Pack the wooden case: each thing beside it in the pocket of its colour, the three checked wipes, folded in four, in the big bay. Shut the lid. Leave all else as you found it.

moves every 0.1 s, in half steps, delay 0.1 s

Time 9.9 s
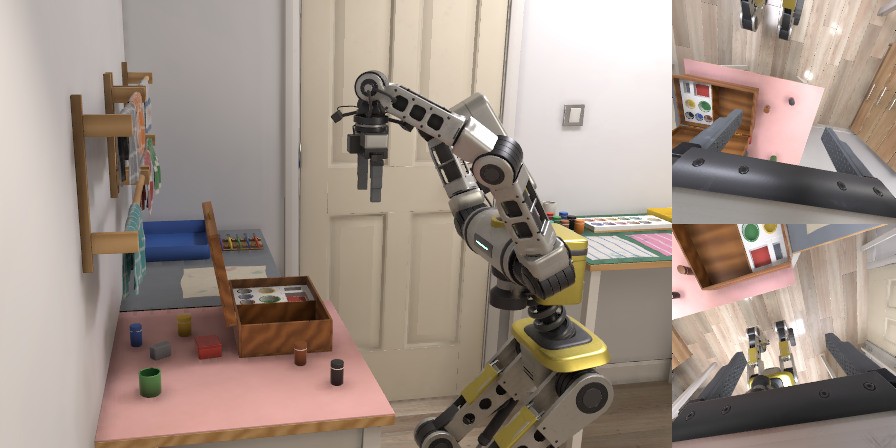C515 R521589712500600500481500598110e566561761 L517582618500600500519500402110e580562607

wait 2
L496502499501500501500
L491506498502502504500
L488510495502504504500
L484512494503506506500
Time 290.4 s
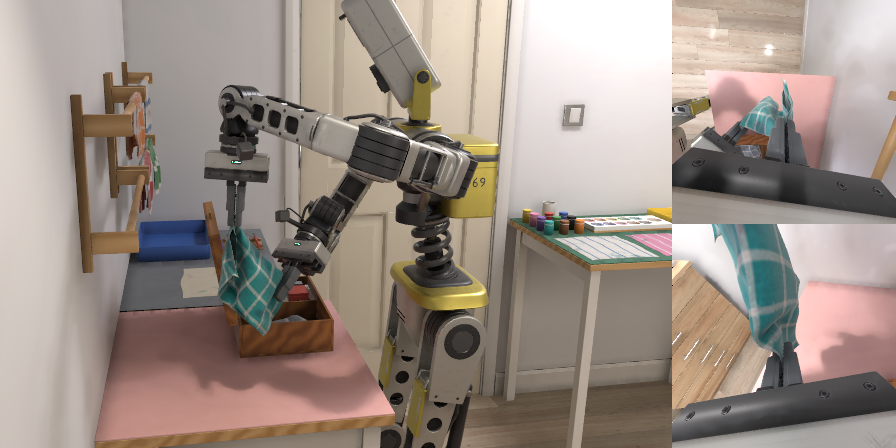C515 R473630590457566439426513566002e491626687 L455588570495600493400496503002e517548536

R520510496509504484500 L494526489497534497500
R520510496511504483500e505494477 L492530488498534496500
R520512496509504481500e505494477 L491532489498534496500
R522512496509504481500 L490536491498534496500
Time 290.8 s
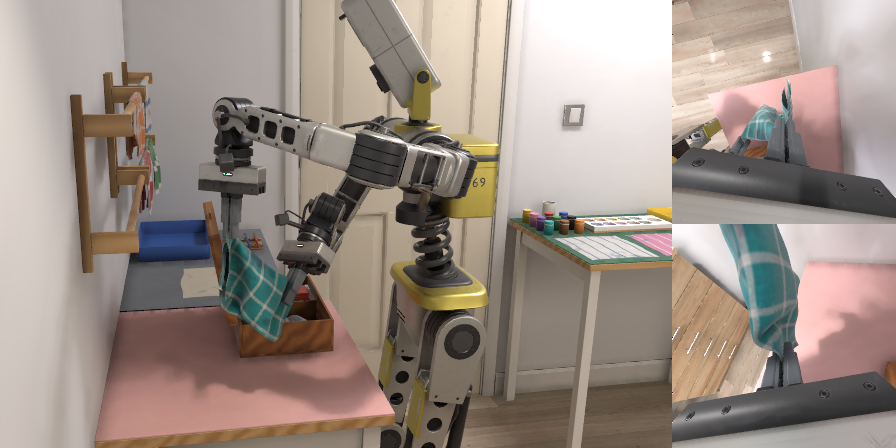C515 R477632589464575445430518569002e493625682 L453594568496600492404499528002e516551536

R522514496509504481500 L491538489498534496500
R524514495510504480500 L492540490498534496500
R525516496509504478500 L492544490498534496500e497508500
R528516496510504477500 L494550492498534496500e493512502
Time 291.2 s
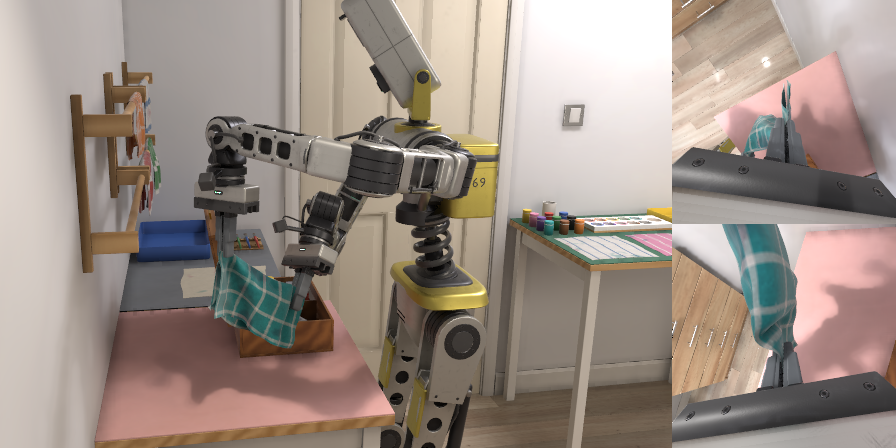C515 R482635588475584452435523573002e496625677 L451603566498600491415503552002e515554536

R528518496510504474500e503492481 L494556495500534494500
R531522493510504471500e491488486 L494566495500532494500
R532524494510502471500e490488488 L496572496500532494500
R535524494509504470500e492490490 L499574499501530493500
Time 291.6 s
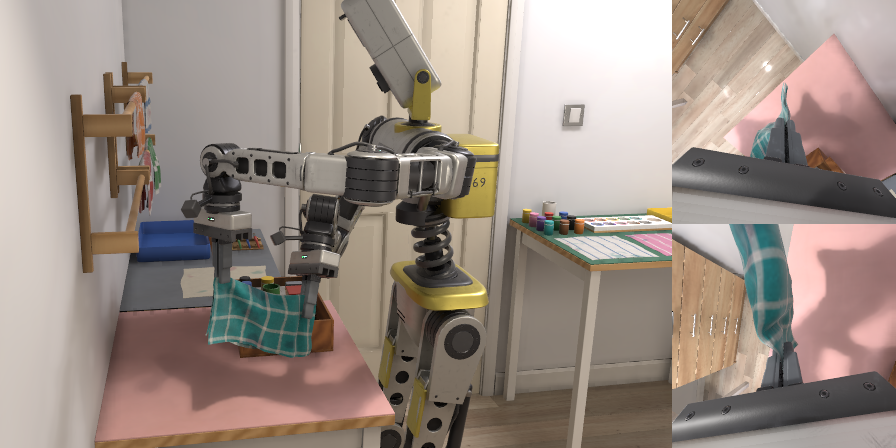C515 R488639587491591458443530577002e495623673 L450616564500600491431506572002e514559536

R534522493506504470500e493492496 L500572497501528493500
R529520492503504470500e492494500 L500568497498526493500
R527518492499506472500e493498505 L501560499497524494500
R522514493497506476500e496502507 L503548500498518496500
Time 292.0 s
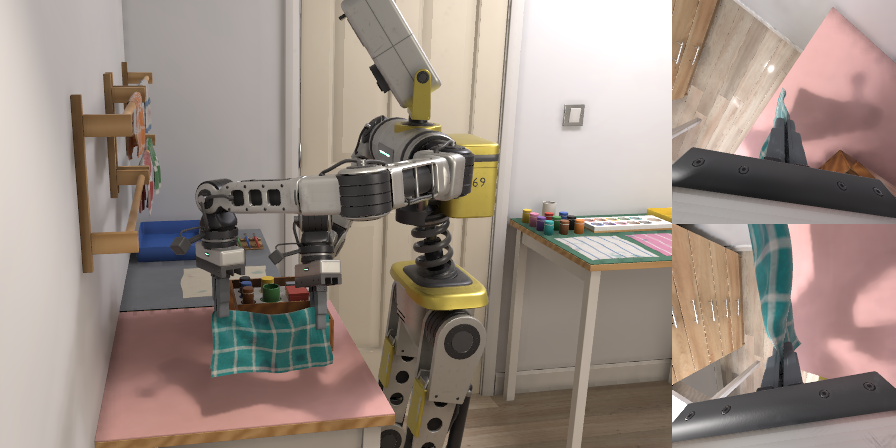C515 R495644585511592462453538579002e494622673 L450632564504599490448510585002e511565538

R515510495496504483500e497502506 L503534500498512496500
R508506497498502490500e499502504 L501522499498508496500
R504502498500502494500 L501510499
L500504500500502500500
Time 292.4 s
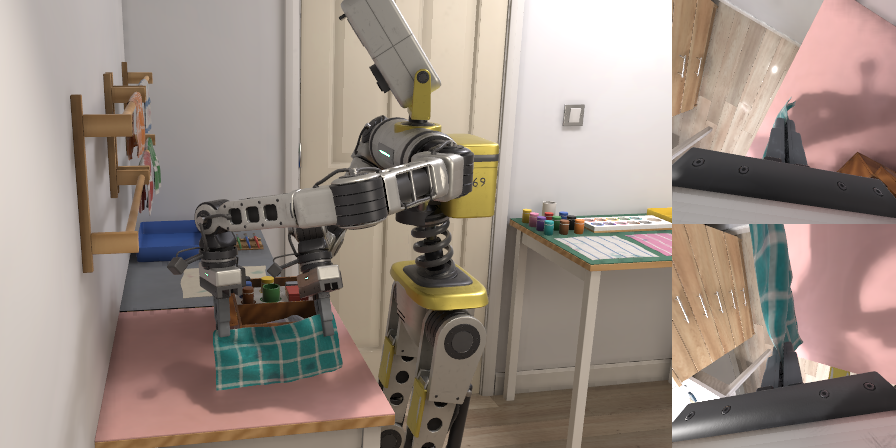C515 R498646584520589460460545580002e494622674 L450639564506599489456513589002e510567539

R501500499 L500502500
hold
hold
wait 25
R501508499499502501500 L501506499
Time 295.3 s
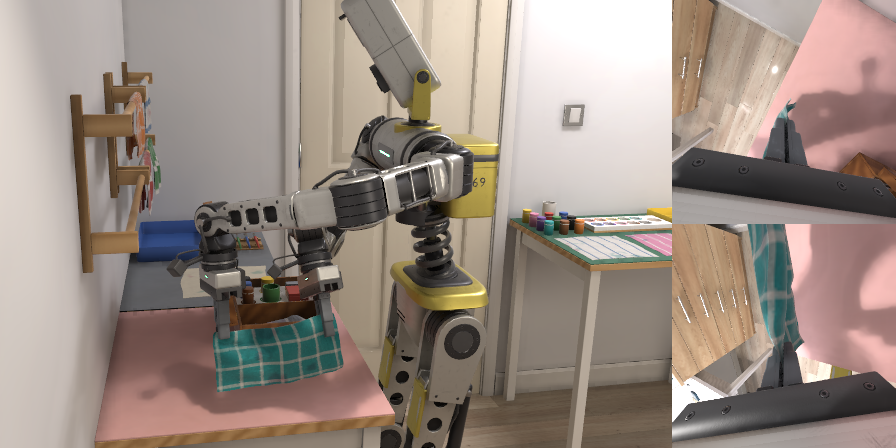C515 R499646584520589460460545580002e494622673 L450639564506599489456512589002e510567539

R503516497497502503500 L501514496500502497500
R504522496496504504500 L503524494500502494500
R504528493493506505500 L501528496500502494500
R504532493493506505500 L501530496498502496500
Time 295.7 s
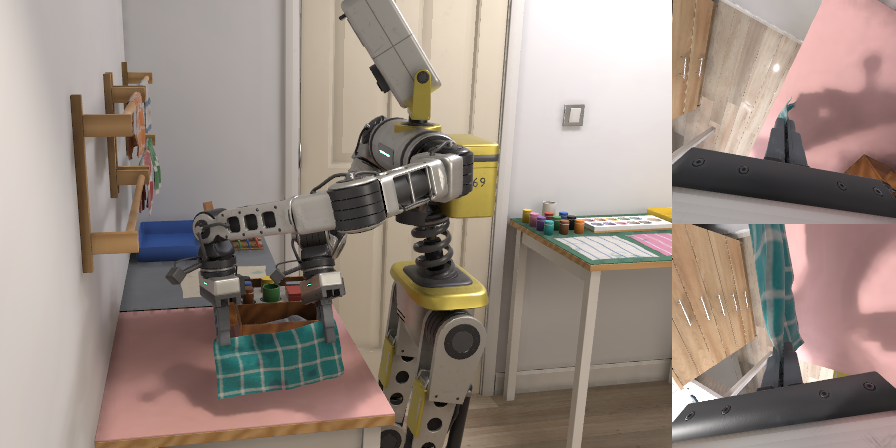C515 R499651583516588456461546580002e496624675 L451643563509599489458514590002e509570540

R504534493496506504500 L501532496497502494500
R501532496497506503500 L499532501497502494500
R500530500497506503500 L496530507497502497500
R497526506 L495528512496502499500
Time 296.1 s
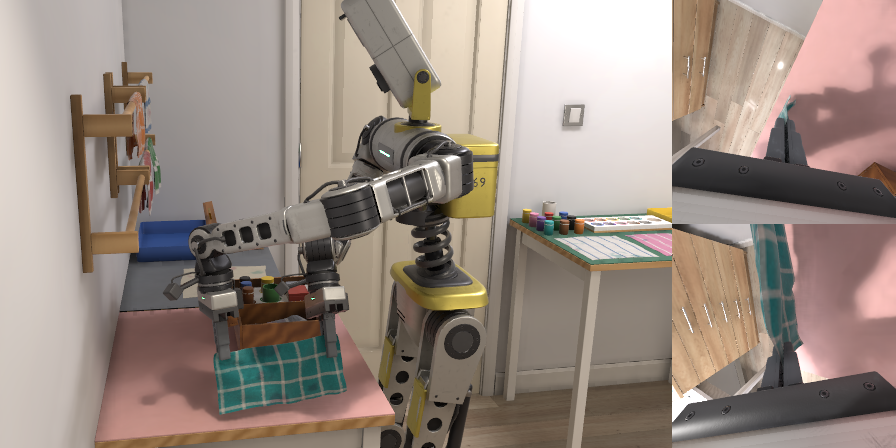C515 R500658582512588453464547580002e498627677 L450650563512598486459517590002e506573542

R495522512501502501500 L492524517496502499500
R492518517 L488518525
R491516524503502500500 L486514530499502499500
R489512530 L485512535499502499500
